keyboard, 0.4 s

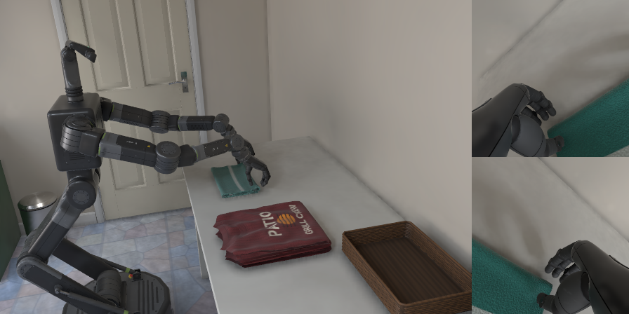R 37 825 1721, -5 100 -2, 98 5 20, 33, tips 15 23 124, 21 70 125, 4 71 125, -13 67 122, -28 71 110. L -16 825 1967, -6 100 -1, -98 -6 -20, 33, tips 15 -23 124, 21 -71 125, 4 -72 125, -12 -67 122, -28 -72 110. Base. Camera 1667, -2 38 93, 100 7 0

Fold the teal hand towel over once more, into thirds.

R> d17 r15 w3 i2 l8 x1 thumb 1 1 0 index 0 -1 0 middle 0 -1 -1 ring -1 2 1 L> d18 r14 w3 i2 l8 x1 thumb 0 -2 0 index 0 1 1 ring 0 -1 0
